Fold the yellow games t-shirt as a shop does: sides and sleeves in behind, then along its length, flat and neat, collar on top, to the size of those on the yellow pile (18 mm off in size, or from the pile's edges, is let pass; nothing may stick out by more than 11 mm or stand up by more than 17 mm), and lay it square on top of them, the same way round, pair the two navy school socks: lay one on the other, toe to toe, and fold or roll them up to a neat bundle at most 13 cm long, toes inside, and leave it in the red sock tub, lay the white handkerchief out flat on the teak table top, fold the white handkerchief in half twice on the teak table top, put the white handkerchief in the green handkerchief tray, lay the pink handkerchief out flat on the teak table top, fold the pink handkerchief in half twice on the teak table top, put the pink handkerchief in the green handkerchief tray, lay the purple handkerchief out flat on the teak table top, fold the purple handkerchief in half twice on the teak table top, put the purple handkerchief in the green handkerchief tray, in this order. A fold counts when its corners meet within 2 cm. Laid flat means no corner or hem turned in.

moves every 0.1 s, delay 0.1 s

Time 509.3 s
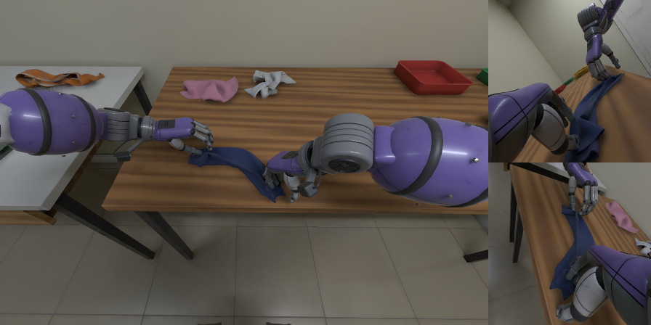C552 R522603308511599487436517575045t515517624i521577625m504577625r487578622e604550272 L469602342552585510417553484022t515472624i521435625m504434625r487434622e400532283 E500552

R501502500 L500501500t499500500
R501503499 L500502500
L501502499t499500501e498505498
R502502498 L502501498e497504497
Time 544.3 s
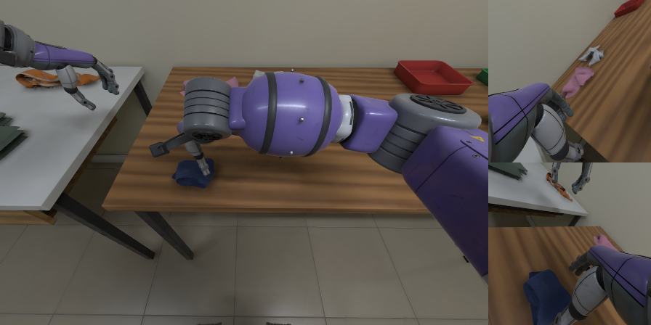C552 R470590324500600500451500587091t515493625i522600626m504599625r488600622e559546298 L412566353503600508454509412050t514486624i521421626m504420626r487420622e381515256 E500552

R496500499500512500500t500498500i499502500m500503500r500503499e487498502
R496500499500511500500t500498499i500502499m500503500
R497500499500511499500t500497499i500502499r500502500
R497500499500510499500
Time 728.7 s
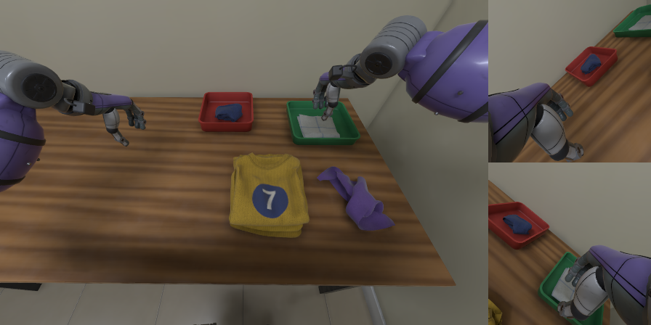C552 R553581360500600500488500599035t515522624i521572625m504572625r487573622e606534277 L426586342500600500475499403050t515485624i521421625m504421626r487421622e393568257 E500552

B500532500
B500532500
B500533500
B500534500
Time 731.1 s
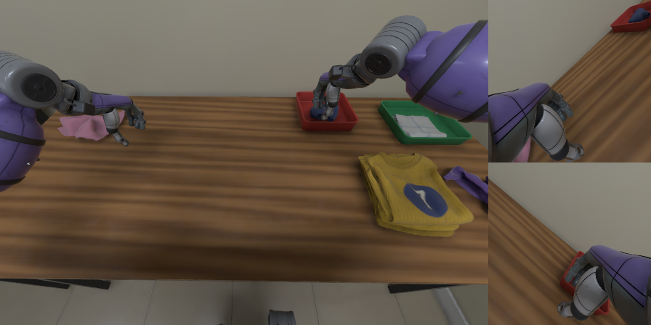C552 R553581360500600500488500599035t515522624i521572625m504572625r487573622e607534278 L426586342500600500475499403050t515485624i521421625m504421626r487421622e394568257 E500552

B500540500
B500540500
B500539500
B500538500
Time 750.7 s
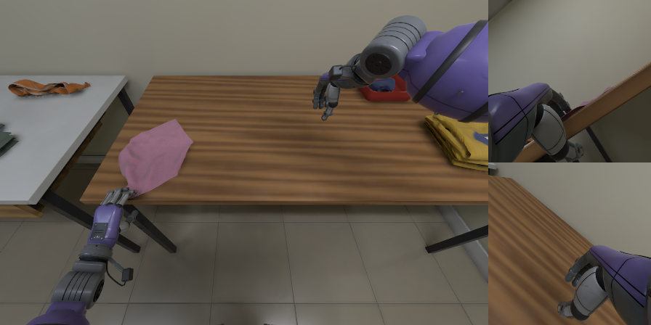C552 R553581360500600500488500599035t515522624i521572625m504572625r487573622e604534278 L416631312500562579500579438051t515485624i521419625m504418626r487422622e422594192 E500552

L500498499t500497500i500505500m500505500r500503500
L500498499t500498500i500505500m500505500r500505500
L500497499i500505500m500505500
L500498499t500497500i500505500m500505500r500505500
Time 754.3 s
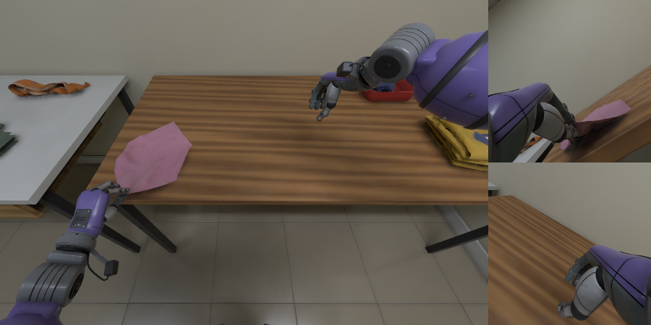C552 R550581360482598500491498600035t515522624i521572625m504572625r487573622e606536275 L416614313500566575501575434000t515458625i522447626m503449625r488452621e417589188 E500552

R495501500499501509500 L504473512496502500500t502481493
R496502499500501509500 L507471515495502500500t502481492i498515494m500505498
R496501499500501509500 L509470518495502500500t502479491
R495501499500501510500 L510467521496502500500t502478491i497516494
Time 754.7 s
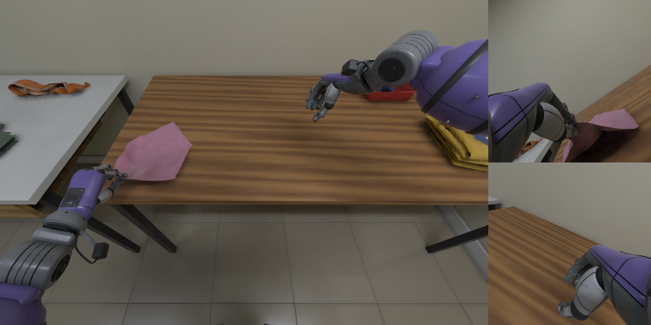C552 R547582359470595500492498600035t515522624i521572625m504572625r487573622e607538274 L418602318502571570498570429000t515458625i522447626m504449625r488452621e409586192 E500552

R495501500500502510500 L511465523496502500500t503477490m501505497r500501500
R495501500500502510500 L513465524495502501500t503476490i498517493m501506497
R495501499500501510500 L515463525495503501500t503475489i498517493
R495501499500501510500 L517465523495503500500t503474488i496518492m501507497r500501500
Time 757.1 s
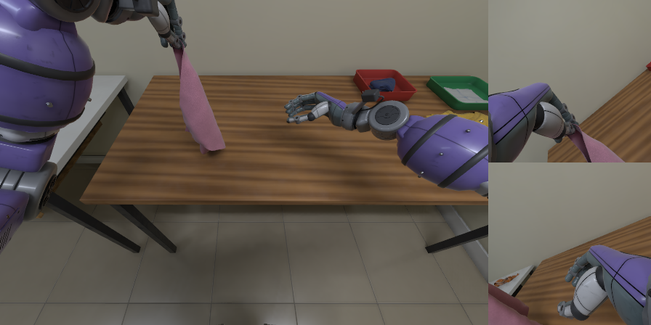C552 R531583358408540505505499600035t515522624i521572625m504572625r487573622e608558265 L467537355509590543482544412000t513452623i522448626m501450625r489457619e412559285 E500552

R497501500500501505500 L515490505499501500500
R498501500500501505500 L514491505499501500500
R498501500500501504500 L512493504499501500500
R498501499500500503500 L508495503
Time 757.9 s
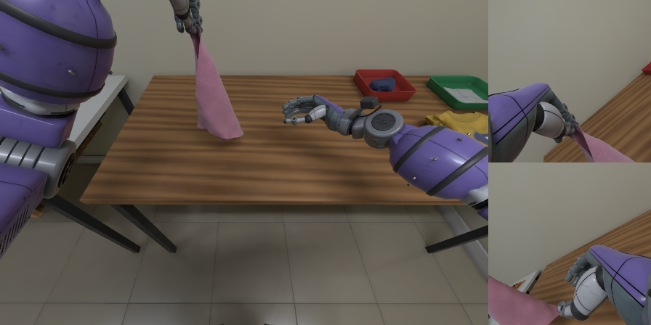C552 R530583358405531506506500600035t515522624i521572625m504572625r487573622e605564263 L475532357510591541481542411000t513452623i522448626m502450625r489457619e420554292 E500552

L500500500499500500500
hold
hold
hold
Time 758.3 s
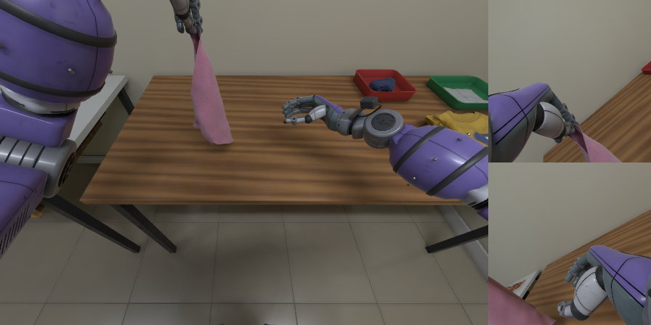C552 R530583358405531506506500600035t515522624i521572625m504572625r487573622e605564263 L475532357510591540481542411000t513452623i522448626m502450625r489457619e421554292 E500552

hold
hold
hold
hold
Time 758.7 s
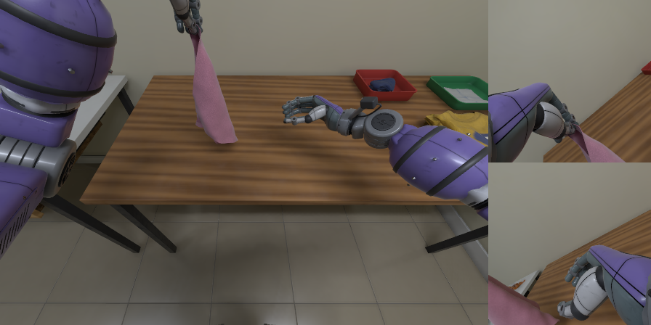C552 R530583358405531506506500600035t515522624i521572625m504572625r487573622e605564263 L475532357510591540481542411000t513452623i522448626m502450625r489457619e421554292 E500552

hold
hold
hold
hold
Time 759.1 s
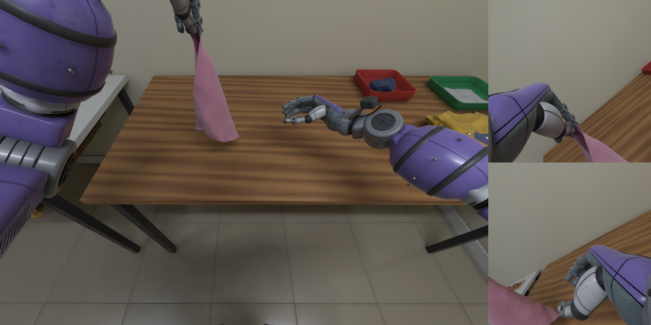C552 R530583358405531506506500600035t515522624i521572625m504572625r487573622e605564263 L475532357510591541481542411000t513452623i522448626m502450625r489457619e421554292 E500552

hold
hold
hold
hold
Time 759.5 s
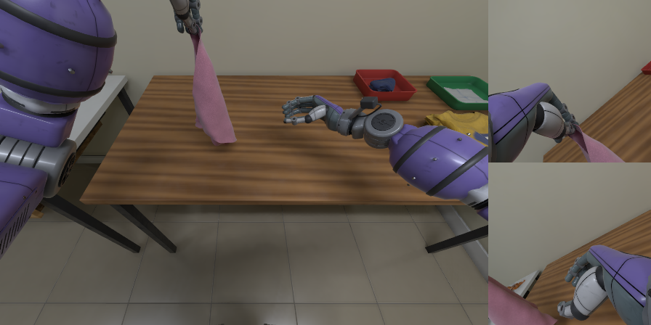C552 R530583358405531506506500600035t515522624i521572625m504572625r487573622e605564263 L475532357510591541481542411000t513452623i522448626m502450625r489457619e421554292 E500552

hold
hold
hold
hold
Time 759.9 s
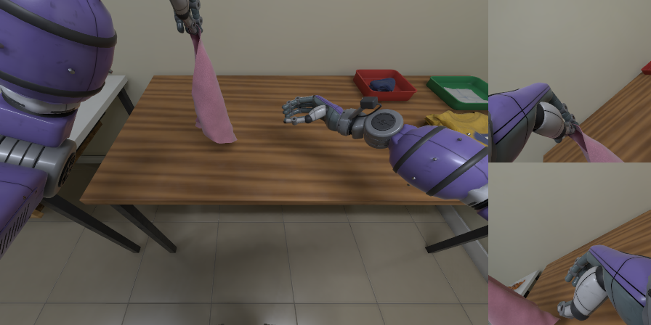C552 R530583358405531506506500600035t515522624i521572625m504572625r487573622e605564263 L475532357510591541481542411000t513452623i522448626m502450625r489457619e421554292 E500552

hold
hold
hold
hold
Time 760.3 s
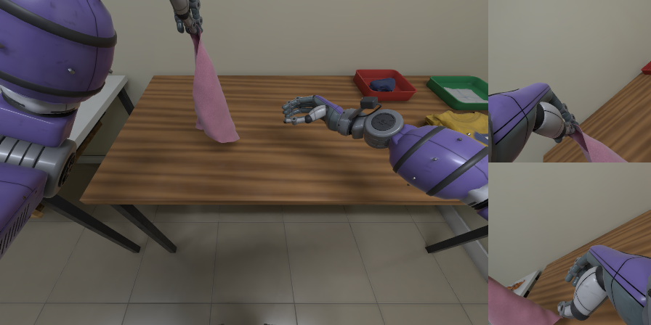C552 R530583358405531506506500600035t515522624i521572625m504572625r487573622e605564263 L475532357510591541481542411000t513452623i522448626m502450625r489457619e421554292 E500552

hold
hold
hold
hold
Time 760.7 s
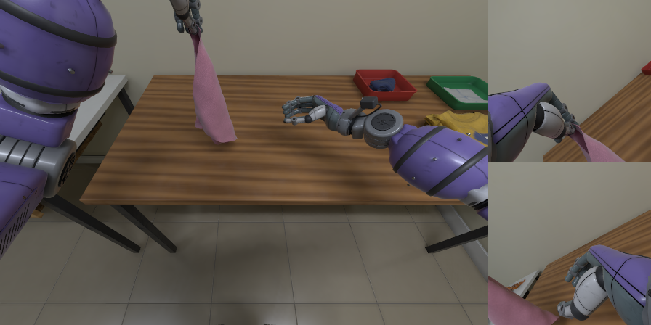C552 R530583358405531506506500600035t515522624i521572625m504572625r487573622e605564263 L475532357510591541481542411000t513452623i522448626m502450625r489457619e421554292 E500552

hold
hold
hold
hold
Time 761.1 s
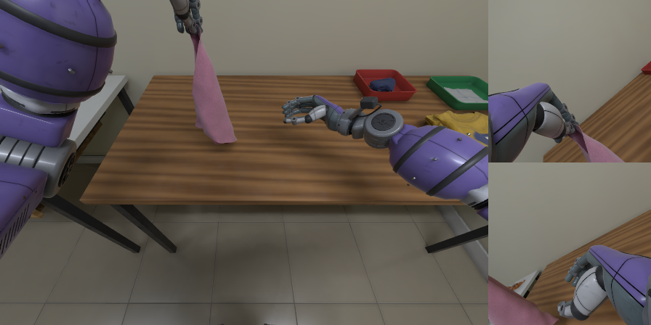C552 R530583358405531506506500600035t515522624i521572625m504572625r487573622e605564263 L475532357510591541481542411000t513452623i522448626m502450625r489457619e421554292 E500552

hold
hold
hold
hold
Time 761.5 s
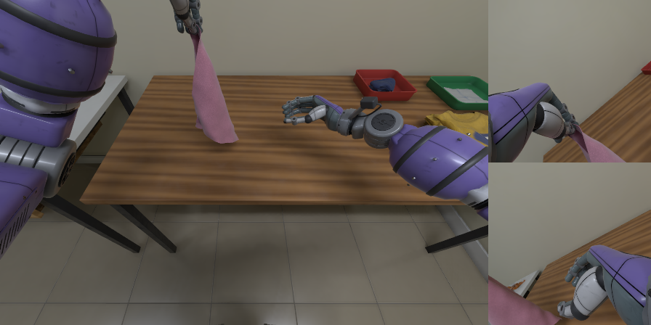C552 R530583358405531506506500600035t515522624i521572625m504572625r487573622e605564263 L475532357510591541481542411000t513452623i522448626m502450625r489457619e421554292 E500552

hold
hold
hold
hold
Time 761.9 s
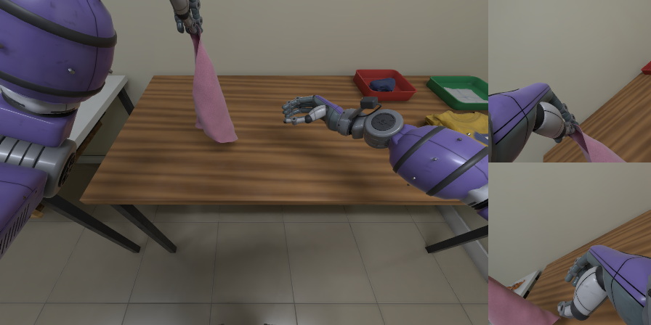C552 R530583358405531506506500600035t515522624i521572625m504572625r487573622e605564263 L475532357510591541481542411000t513452623i522448626m502450625r489457619e421554292 E500552

hold
hold
hold
hold
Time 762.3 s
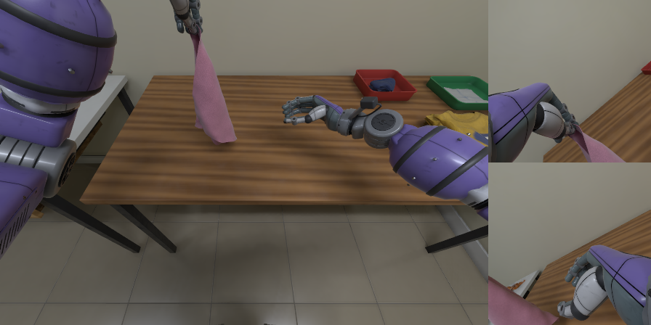C552 R530583358405531506506500600035t515522624i521572625m504572625r487573622e605564263 L475532357510591541481542411000t513452623i522448626m502450625r489457619e421554292 E500552

hold
R507500503500499497500 L505500504
R514500505501497494500 L509500509
R519499507502496492500 L512501512500501501500
R521499508502496491500t500501500r500499500 L513501512
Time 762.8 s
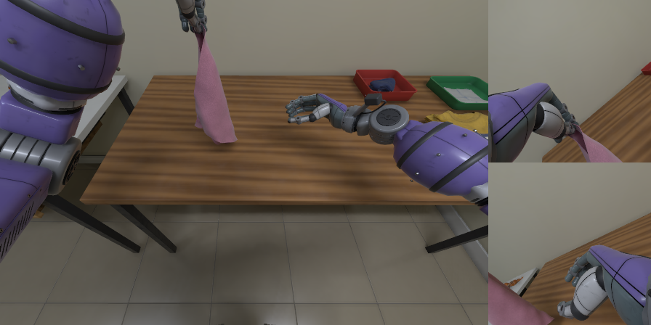C552 R533583359407536504504499600035t515522624i521572625m504572625r487573622e606563264 L477532360510591540480541411000t513452623i522448626m502450625r489457619e422553293 E500552

R521500508501495490500t501500500i500499500e501488507 L514501512501501500500
R522500508501495489500i500501500 L514501513
R523500508502494487500i500499500m500499500 L515502515500501500500
R522501508502494487500i500501500m501500500 L515503515500501500500
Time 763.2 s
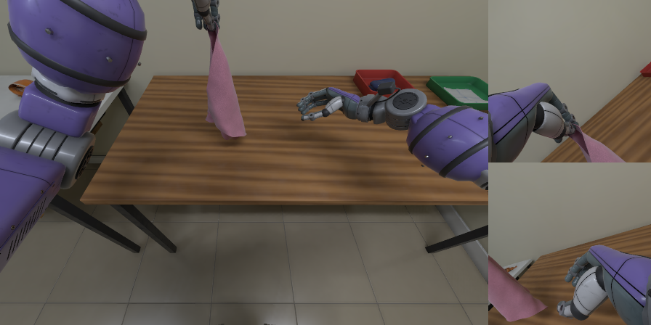C552 R543584362414550498496496600035t515522624i521572625m504572625r487572622e606559267 L483533365510591541479542412000t513452623i522448626m502450625r489457619e427552295 E500552

R519501507502493486500t500505500i500497500m500499500 L515504514500501500500
R514502505502493486500t500501500i500499500m500499500r500499500 L514504513500501500500
R508503505504493485500t500505500i500497500m500498500 L514505512501502500500
R503504504505493485500t499499500i500500501m500499500 L513506511
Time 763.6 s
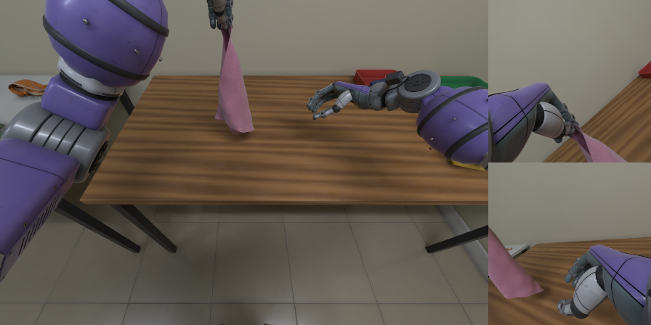C552 R551585365426567492485495599031t516524624i521570625m504571625r488571622e604555271 L489534371510591540477541412000t513452623i522448626m502450625r489457619e433550297 E500552

R500504506506493485500i500500501 L511507510500501500500
R497505509507493485500i500501500 L511507509500501500500
R495507513507493486500t500499500i500500499 L510508507501502500500
R494508516507493486500 L508511506
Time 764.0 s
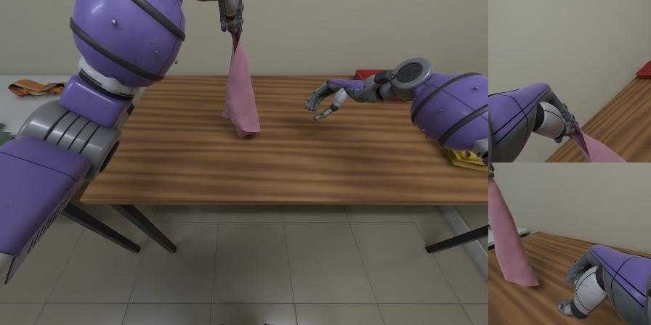C552 R551588368443582492473490596031t515524624i521570626m504570625r488571622e602552276 L495537376511591540475541412000t513452623i522448626m502450625r489457619e437550298 E500552

R493508519508493485500 L507516505501502499500
R493510519508493485500r500499500 L506519504502502499500
R492510519507493485500i500499500m500499500 L504520502502502499500e495513495
R492509519507493485500 L502519501502502499500e493512494
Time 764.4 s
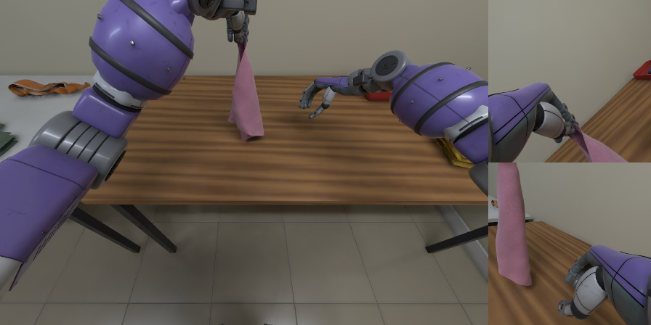C552 R549592376462593497460487591031t515524624i521570625m504570625r488571622e594551283 L498544378513590542473543414000t513452623i522448626m502450625r489457619e438554297 E500552

R493509517507493486500 L499518499502501499500
R494508514507493487500i500501500 L497516496503501499500
R494508511506495490500t500501500i500500501 L495514493
R494506510505496493500 L493512491502501499500
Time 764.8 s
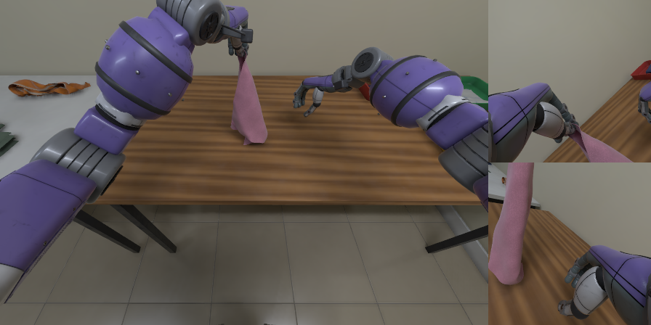C552 R547596383481598503449488585031t515524624i521570625m504569625r488570622e586549289 L497552377515588544472547416000t513452623i522448626m502450625r489457619e435560294 E500552

R493507507504497495500i500499500 L491511489502501499500
R491506506503498496500 L489511488502501499500
R490505504502498497500 L488510487502501500500
R490504504502498498500 L488509487502501500500
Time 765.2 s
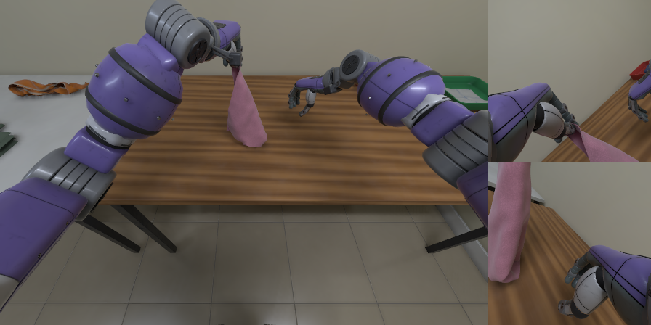C552 R544599386488599507444487582030t515525624i521569625m504569625r488570622e581550292 L493556372516587547472550418000t513452623i522448626m502450625r489457619e430566290 E500552

R491504503502498499500 L489508487501501499500
R491504502502498498500 L488507487501501499500
R491504501502498498500e498498502 L488506488
R493503501e498498501 L490504489
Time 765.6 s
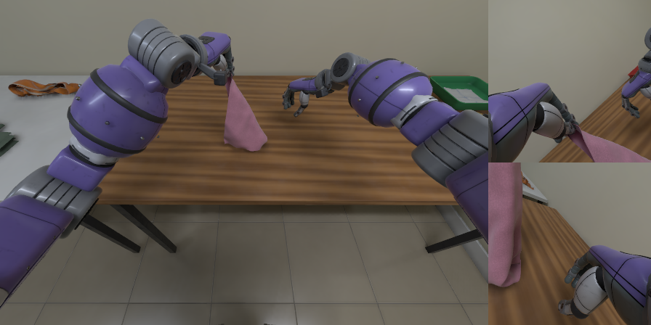C552 R540600387491599510441487580030t515525624i521569625m504569625r488570622e578550293 L488559366517585549471552420000t513452623i522448626m502450625r489457619e423570284 E500552

R497501501501499499500 L494503493500500500500
hold
R500500500
hold
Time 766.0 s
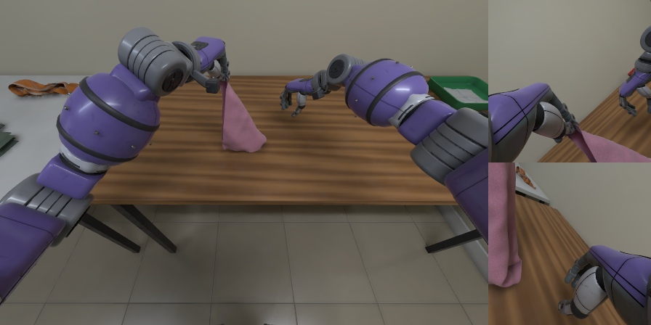C552 R538601387492599511440486579030t515525624i521569625m504569625r488570622e577550294 L486560364518585549471552420000t513452623i522448626m502450625r489457619e420572282 E500552

hold
hold
hold
hold
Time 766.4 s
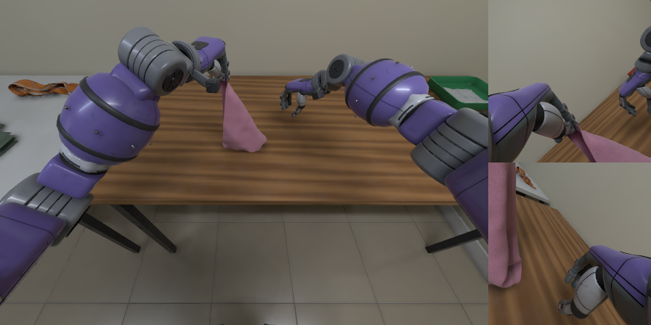C552 R538601387492599511440486579030t515525624i521569625m504569625r488570622e577550293 L486560364517585549471552420000t513452623i522448626m502450625r489457619e420572282 E500552

hold
hold
hold
hold
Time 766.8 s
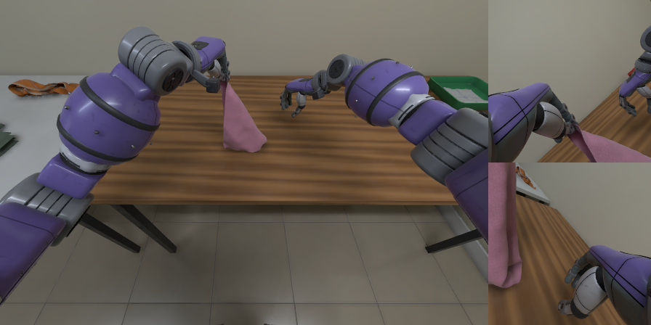C552 R538601387492599511440486579030t515525624i521569625m504569625r488570622e577550293 L486560364517585549471552420000t513452623i522448626m502450625r489457619e420572282 E500552

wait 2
L500501502499499500500
L499502504496497501500
L498504507494495502500
L498505508494494502500
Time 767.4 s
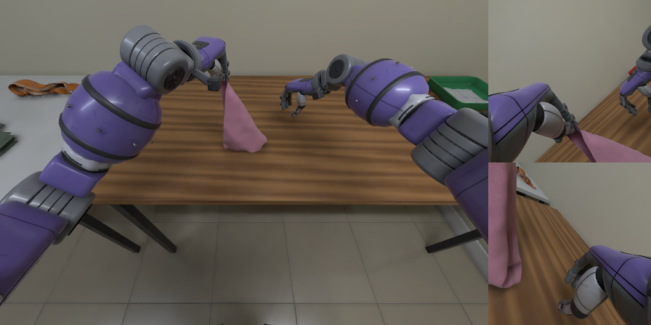C552 R538601387492599511440486579030t515525624i521569625m504569625r488570622e577550294 L486561365516587547473550418000t513452623i522448626m502450625r489457619e421571283 E500552

L498505509493493502500
L497506511492493502500
L497507512492492502500
L496509513491491502500
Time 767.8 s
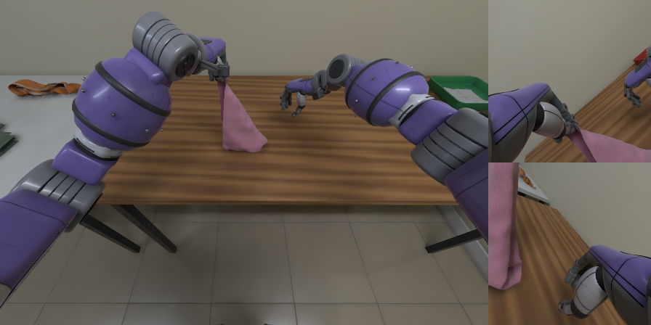C552 R538601387492599511440486579030t515525624i521569625m504569625r488570622e577550294 L484563369509592539479540411000t513452623i522448626m502450625r489457619e426568287 E500552

L495509514492491501500
L494510516492491501500
L494512516492491501500
L494512516493491500500
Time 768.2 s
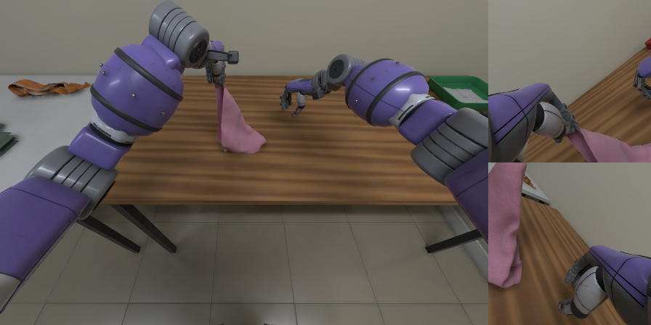C552 R538601387492599511440486579030t515525624i521569625m504569625r488570622e577550293 L482568374503596528491528404000t513451623i522448626m502450625r489457619e431565291 E500552

L494512516494492500500
L494510515494493501500
L495509512495494501500
L495507510496495500500
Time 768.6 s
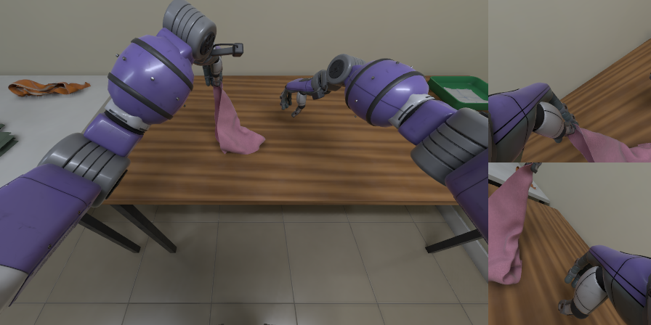C552 R538601387492599511440486579030t515525624i521569625m504569625r488570622e577550293 L479573381500598518502518402000t513451623i522448626m502450625r489457619e437561294 E500552

L497505506498497500500
L499501503
hold
hold
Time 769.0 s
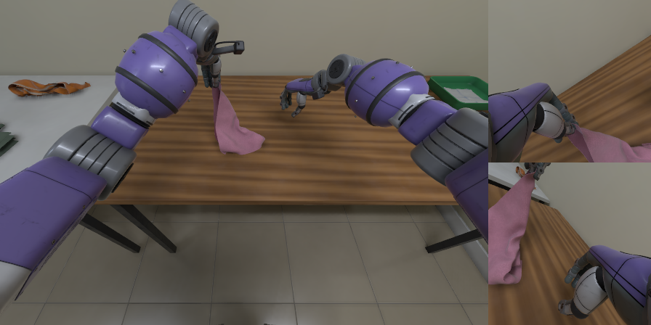C552 R538601387492599511440486579030t515525624i521569625m504569625r488570622e577550293 L478575383499599514507514401000t513451623i522448626m502450625r489457619e440559295 E500552

hold
R498500496500501500500t500499500i500501500
R495500491499502500500m500501500r500501500
R494501487498503500500
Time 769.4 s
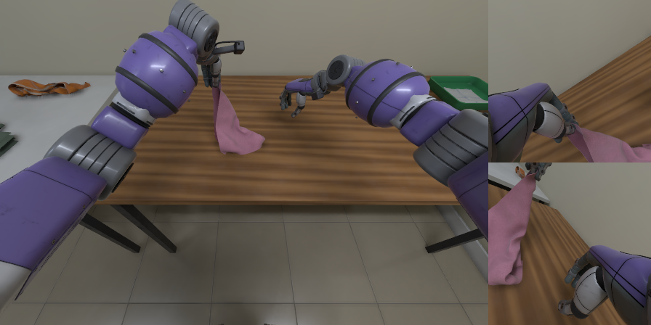C552 R538601386492599511441486579030t515524624i521570625m504569625r488570622e578550293 L478575383499599514507514401000t513451623i522448626m502450625r489457619e440559295 E500552

R492501485498503499500t500499500i500501500m500502500
R491501483498503499500t500499500r500501500
R491500483498503499500t500498500i500502500r500502500
R489501481498503499500m500501500r500501500
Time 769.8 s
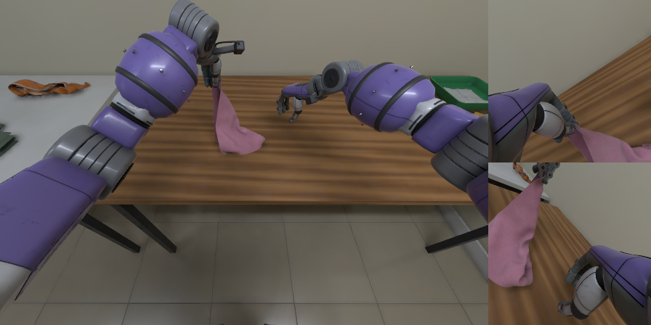C552 R534601380493599509444489582033t515523624i521571625m504571625r487571622e584550290 L478575383499599514507514401000t513451623i522448626m502450625r489457619e440559295 E500552

R488501481498504499500t500498500i500502500m500502500r500502500
R486501480497504499500
R485501480497504499500t500498500i500502500m500502500r500502500
R483502480497504498500e502497500
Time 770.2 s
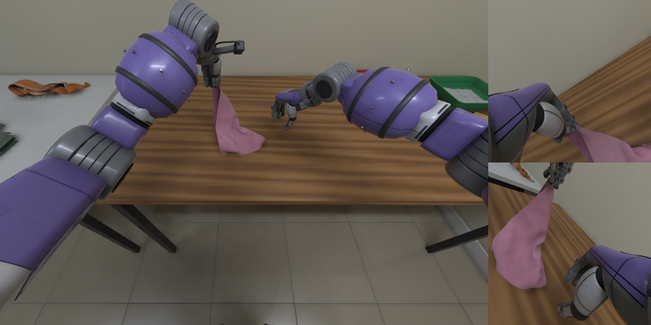C552 R529601371496600506449493586037t515521624i521573625m504573625r487574622e588550288 L478575383499599514507514401000t513451623i522448626m502450625r489457619e440559295 E500552

R482502480497505498500t500498500i500502500m500502500r500502500
R480502482497505498500
R479503482496505499500t500497500i500502500m500502500r500502500
R477503484496505498500
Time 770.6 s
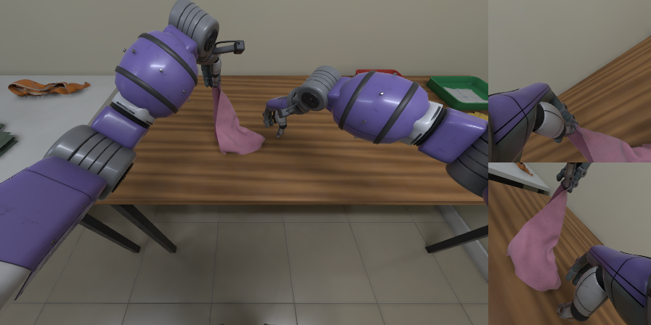C552 R521602363499600502455498590041t514519624i521575625m504575625r487576622e588549288 L478575383499599514507514401000t513451623i522448626m502450625r489457619e440559295 E500552

R476503487497505498500i500502500m500502500r500502500
R474504489497505498500
R472505490497505498500t501498500
R467507490498505497500i500501500m500501500r500501500
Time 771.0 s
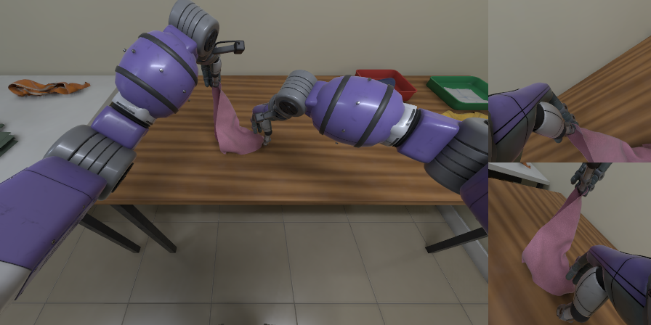C552 R511604357501600497463503593045t514517624i521577625m504577625r487577622e582551291 L478575383499599514507514401000t513451623i522448626m502450625r489457619e440559295 E500552

R465510490499504497500i500501500m500501500r500501500e471504511
R463513489500504497500t500499500r500501500e468505510
R466513491500504496500t500499500i500501500m500501500r500501500
R470514492499504497500r500501500
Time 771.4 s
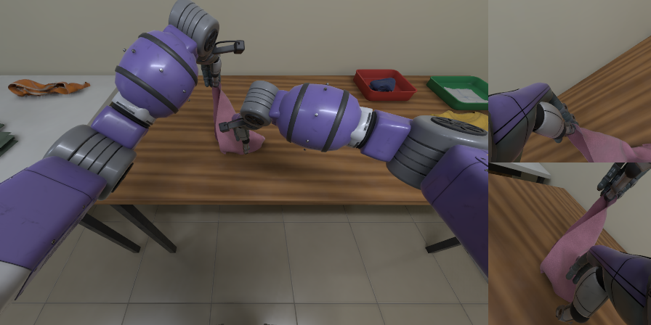C552 R496608353505600496469506595047t515516624i521578625m504578625r487578622e570553295 L478575383499599514507514401000t513451623i522448626m502450625r489457619e440559295 E500552

R474515494499504497500t500499500i500501500m500501500r500501500
R482514496500504497500i500501500r500501500
R489512499500503498500
R496511501
